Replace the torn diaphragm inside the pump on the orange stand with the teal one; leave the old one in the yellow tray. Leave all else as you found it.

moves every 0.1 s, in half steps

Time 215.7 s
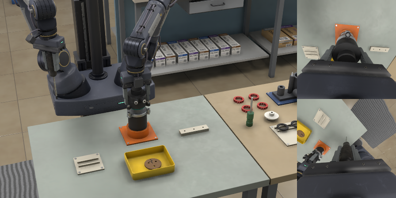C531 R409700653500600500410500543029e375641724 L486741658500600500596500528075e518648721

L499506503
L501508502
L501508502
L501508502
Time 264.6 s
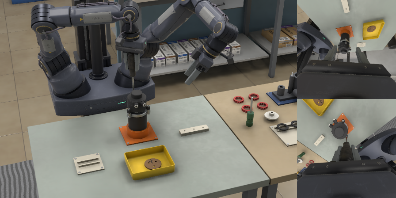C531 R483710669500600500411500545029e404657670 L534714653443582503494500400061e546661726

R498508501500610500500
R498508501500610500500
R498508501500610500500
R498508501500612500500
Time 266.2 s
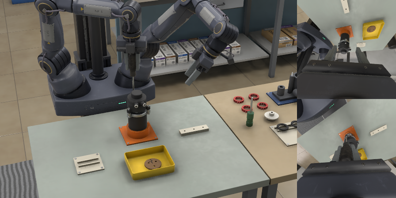C531 R483710669500600500600500492029e407646688 L534714653443582503494500400061e546662726

R496492502499416498500
R496498502500396500500
R498498501500392500500e496512473
R498498501500392500500
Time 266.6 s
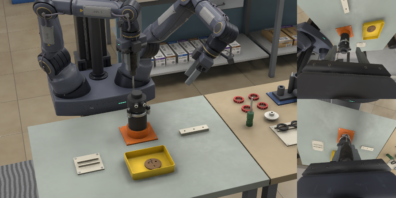C531 R483709669500600500578500563029e406648685 L534714653443582503494500400061e546662726

R496498502500392500500
R496498502500390500500
R498498501500392500500
R498500501498390501500
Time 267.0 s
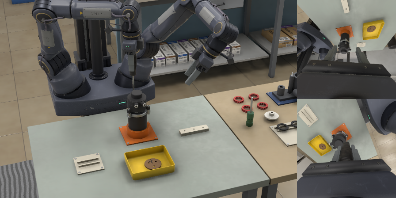C531 R483709669500600500507500600029e405650680 L534714653443582503494500400061e546661726

R496500502498394501500e497518470
R496498502500392500500
R496498502500392500500
R499498503500394500500
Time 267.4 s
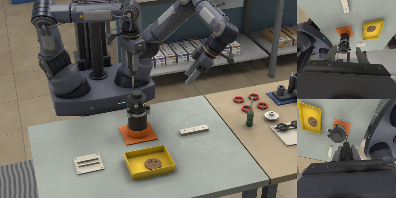C531 R483709669500600499433500575029e404654674 L534714653443582503494500400061e546661726

R498500501500394500500
R496500502500390500500
R496500502500398500500e501524470
R498506501500438500500
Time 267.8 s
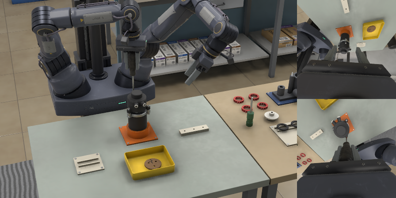C531 R483709669500600500401500515029e404658669 L534714653443582503494500400061e546661726

R498514501500484500500
R497510504499542498500
R496508502499586498500
R498508501500606500500
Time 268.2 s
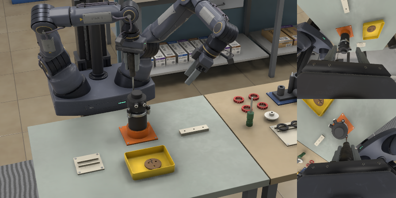C531 R483710669501600499411501545029e404657670 L534714653443582503494500400061e546661726

R498508501500610500500
R498508501500610500500
R498508501500612500500e501486520
R498508501500612500500e503488519
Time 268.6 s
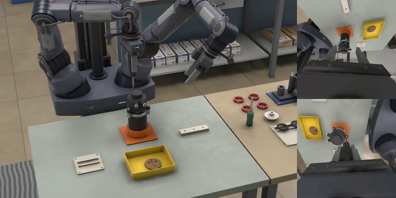C531 R483710669500600500471500596029e405653676 L534714653443582503494500400061e546661726

R498508501500612500500e502488521
R498508501499610498500
R496508502499610498500
R498508501499610498500
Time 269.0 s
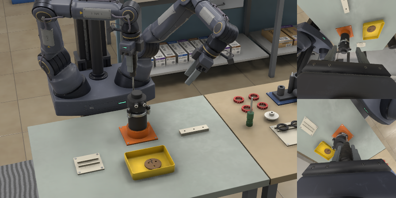C531 R483710669500600500550500587029e405650681 L534714653443582503494500400061e546662726

R498506501500610500500
R498506501500608500500
R498506501499610498500
R496506502499610498500
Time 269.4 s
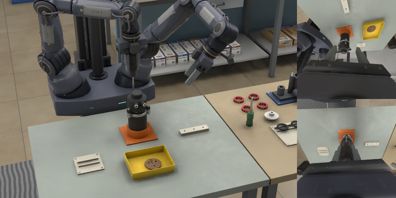C531 R483711669500600500597500525029e406647686 L534714653443582503494500400061e546662726

R498506501500604500500
R498506501500566500500
R496506502500526500500
hold
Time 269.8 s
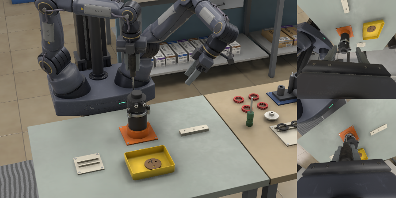C531 R483711669500600500599500486029e407646689 L534714653443582503494500400061e546662726

hold
R498498501
R498492501500494500500
R496490502500456500500e495506485
R496494502499414498500
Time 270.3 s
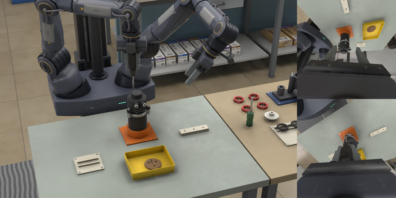C531 R483710669500600500600500500029e407647688 L534714653443582503494500400061e546662726

R496498500499396498500
R496498502500392500500
R498498501500392500500
R498498501500390500500
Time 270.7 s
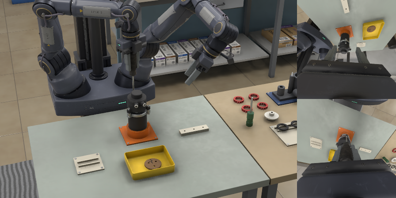C531 R483709669500600500571500570029e405648683 L534714653443582503494500400061e546662726

R496498502498390501500
R496500502498394501500
R498500501500392500500e498516470
R498498501500392500500
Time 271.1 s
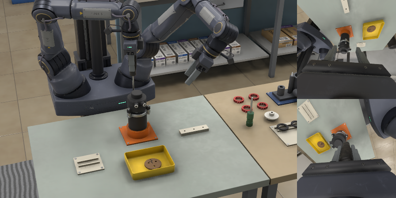C531 R483710669500600499508501600029e405651678 L534714653443582503494500400061e546661726

R496498502500390500500
R497498504500390500500
R497498504500390500500
R498500501500392500500e500524469
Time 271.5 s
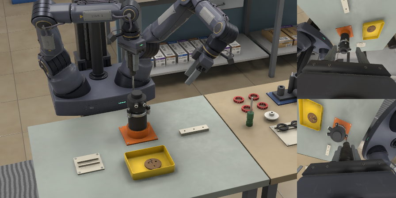C531 R483709669500600500426500567029e404654673 L534714653443582503494500400061e546661726

R498500501497392499500
R496500502497398499500
R496506502500436500500
R496514502500484500500
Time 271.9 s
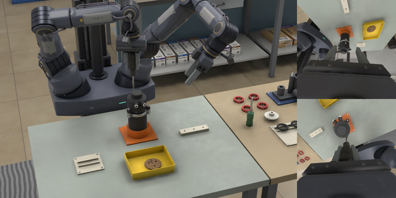C531 R483710669501600500400501507029e404658668 L534714653443582503494500400061e546661726

R498512501500540500500
R498508501500586500500
R498508501502606499500e501486520
R498508501500612500500
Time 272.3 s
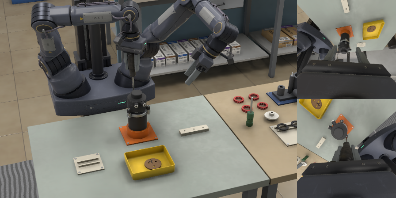C531 R483711669500600499410501544029e404656671 L534714653443582503494500400061e546662726

R498508501500612500500
R498508501500612500500
R498508501500610500500
R498508501500612500500
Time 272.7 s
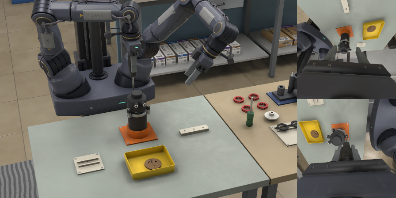C531 R483711669500600500481500598029e405652677 L534714653443582503494500400061e546662726

R498508501500610500500
R496508502499610498500e502490517
R496508502499610498500
R498508501500612500500
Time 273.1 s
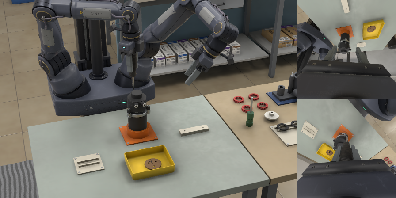C531 R483711669500600500557500582029e405649682 L534714653443582503494500400061e546662726

R498508501500612500500
R498508501500610500500
R496508502499612498500
R496506502499604498500
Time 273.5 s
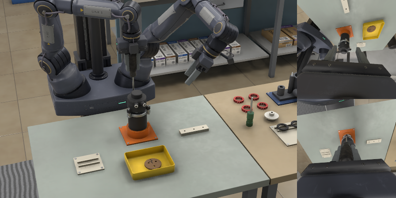C531 R483711669500600500597500524029e407647687 L534714653443582503494500400061e546662726

R498498501500564500500
R498492501500520500500
R496490502500462500500
R496492502499416498500
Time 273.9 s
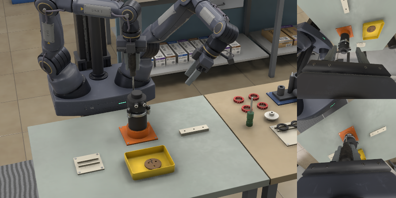C531 R483710669500600500600500492029e407646688 L534714653443582503494500400061e546662726

R498496501500396500500
R498498501500390500500e497512470
R498500501500392500500
R496500500500394500500
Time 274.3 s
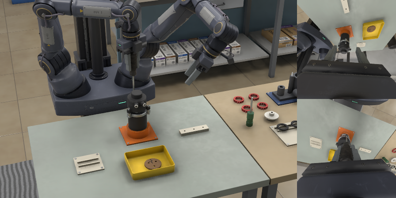C531 R483709669500600500571500571029e406648683 L534714653443582503494500400061e546661726

R496498502500392500500
R497498504500394500500
R496498502498392501500
R496498502498390501500
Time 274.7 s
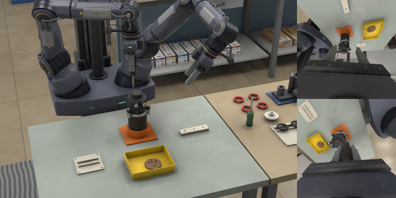C531 R483709669500600500499500600029e405651679 L534714653443582503494500400061e546661726

R498500501500390500500e498520470
R498500501500390500500
R496498502500392500500
R497498504500394500500
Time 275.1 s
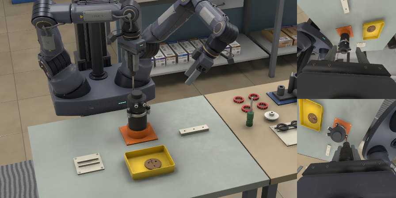C531 R483709669500600500426500568029e404655673 L534714653443582503494500400061e546661726

R496498502500390500500
R498500501500400500500e500524469
R498508501499438498500
R496516502500486500500
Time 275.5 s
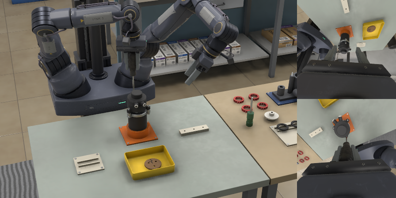C531 R483710669500600500400500506029e404659668 L534714653443582503494500400061e546661726

R496510502500542500500
R498508501500586500500
R498508501500604500500
R498508501500610500500
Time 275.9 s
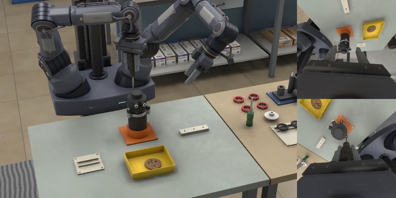C531 R483711669500600499415500553029e404655672 L534714653443582503494500400061e546661726

R498508501500612500500
R498508501500612500500e502488521
R498508501500610500500e501490520
R498508501500612500500e502488521
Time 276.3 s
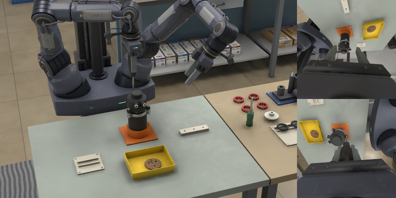C531 R483711669500600500470500595029e405652677 L534714653443582503494500400061e546662726

R498508501499612498500
R498508501499610498500
R498508501500612500500
R498506501500614500500
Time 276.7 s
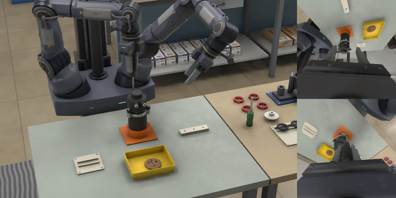C531 R483711669500600500557500582029e406649682 L534714653443582503494500400061e546662726

R498506501499612498500
R496506502499610498500
R498506501499610498500
R498506501500606500500
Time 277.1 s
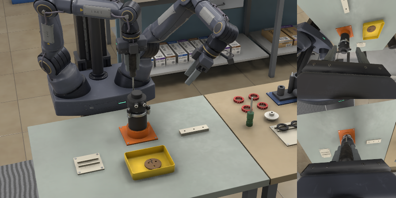C531 R483711669500600500599500515029e407647687 L534714653443582503494500400061e546662726

R498506501500566500500
hold
R496506502499506498500
hold
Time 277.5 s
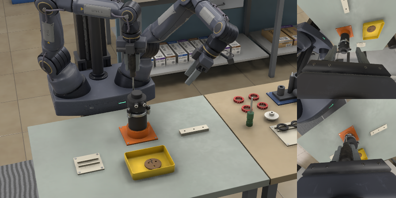C531 R483711669500600500599500487029e407646689 L534714653443582503494500400061e546662726

R498506501500502500500
hold
hold
R496498502
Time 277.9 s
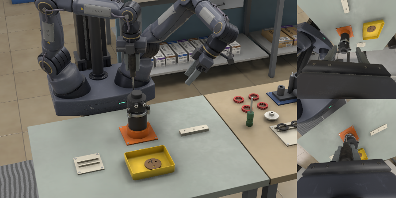C531 R483711669500600500599500486029e407646689 L534714653443582503494500400061e546662726

R496492502500494500500
R496490502500456500500e495506485
R498494501500416500500
R497498499500398500500
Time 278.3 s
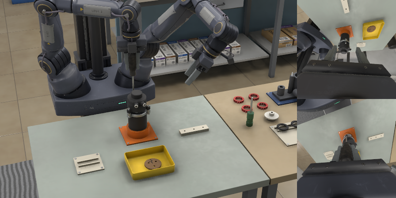C531 R483710669500600500598500518029e406647687 L534714653443582503494500400061e546662726

R498498501500394500500
R496498502500392500500
R496498502500390500500
R496498502500390500500
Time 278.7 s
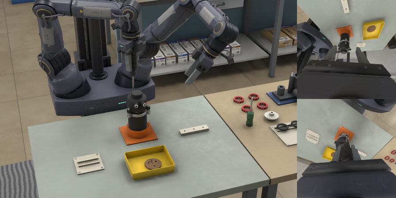C531 R483710669500600500564500577029e405649682 L534714653443582503494500400061e546662726

R498500501500392500500
R498500501500394500500e497516470
R497498504500390500500
R496498502500392500500
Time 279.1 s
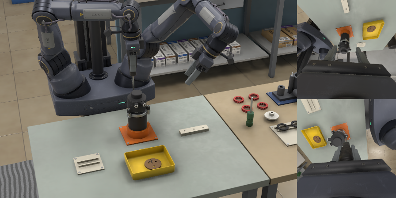C531 R483710669500600500477500597029e405652677 L534714653443582503494500400061e546661726

R496498502499392498500
R498498501499392498500
R497500504500392500500
R498500501498392501500e502526468
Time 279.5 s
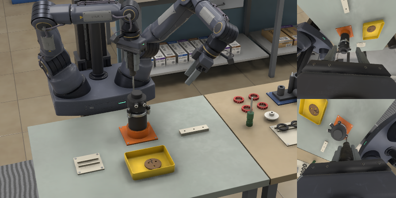C531 R483710669500600500414500551029e404655672 L534714653443582503494500400061e546661726

R498500501498398501500
R496506502500438500500
R496514502500484500500
R496512502500542500500
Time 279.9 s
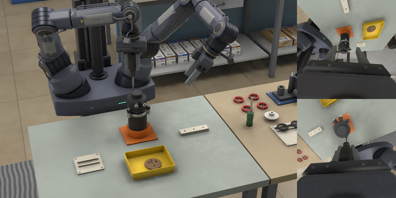C531 R483711669500600499400500507029e404659668 L534714653443582503494500400061e546661726

R498508501500586500500
R498508501500606500500
R498508501500612500500
R498508501500612500500
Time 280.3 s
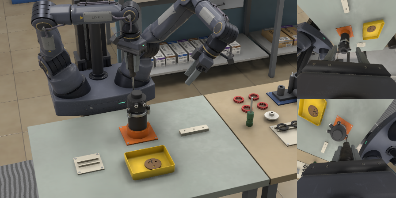C531 R483711669500600499421500562029e404654673 L534714653443582503494500400061e546662726

R498508501500610500500e501488520
R498508501499610498500e500488518
R498508501499612498500
R498508501500612500500
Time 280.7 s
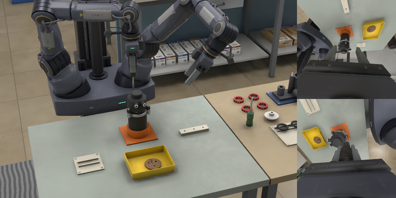C531 R483711669500600499500501600029e405651678 L534714653443582503494500400061e546662726

R498508501500612500500
R498508501499610498500
R496508502499610498500
R498508501499612498500
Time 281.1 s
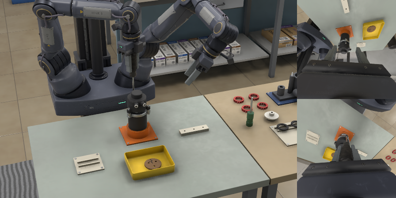C531 R483711669500600500573500569029e406648684 L534714653443582503494500400061e546662726

R498508501500612500500
R497508499502610499500
R496506500501604497500
R496498502500566500500
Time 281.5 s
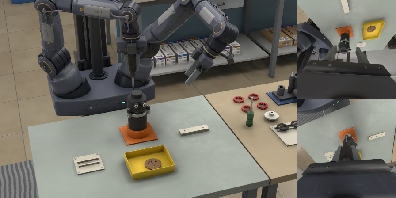C531 R483711669500600500600500497029e407646688 L534714653443582503494500400061e546662726

R499492503498520501500
R498490501500460500500e497506486
R496492502500414500500
R496498500500398500500
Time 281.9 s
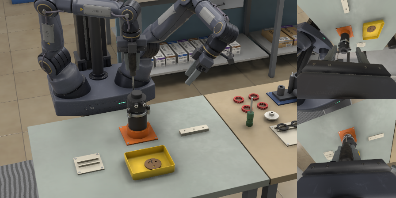C531 R483710669500600500598500519029e406647687 L534714653443582503494500400061e546662726

R498498501500394500500
R497498504500390500500
R496498502500392500500
R496500502500394500500
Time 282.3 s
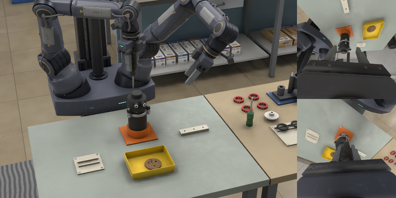C531 R483710669500600500554500584029e405649683 L534714653443582503494500400061e546661726

R498500501499394498500e496516473
R498498501499390498500
R496498502500390500500
R497498504498392501500
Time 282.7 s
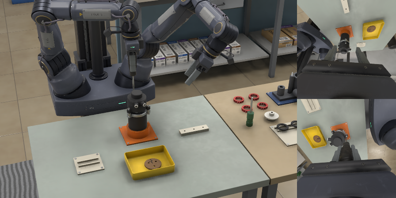C531 R483710669500600500487500599029e404652677 L534714653443582503494500400061e546662726

R498500501498392501500
R498498501500390500500
R496498502500392500500e499522467
R496498502500392500500
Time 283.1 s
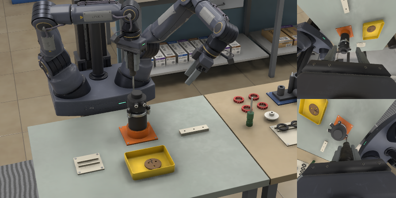C531 R483710669500600500414500550029e404656672 L534714653443582503494500400061e546662726

R496502502500400500500
R498508501500436500500
R499514503500486500500
R496510502499542498500
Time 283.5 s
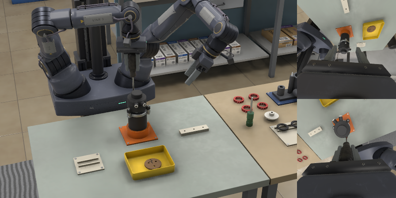C531 R483711669500600500400500507029e405658668 L534714653443582503494500400061e546661726

R496508502499586498500
R498508501500604500500
R500508500500608500500
R498508501502610499500e503488519
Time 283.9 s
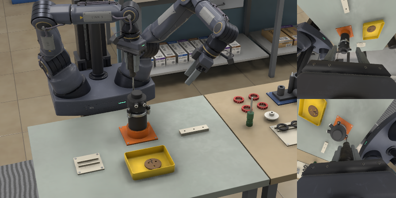C531 R483711669500600499421501562029e404654674 L534714653443582503494500400061e546662726

R498508501502610499500
R498508501500610500500
R498508501500612500500
R498508501500612500500
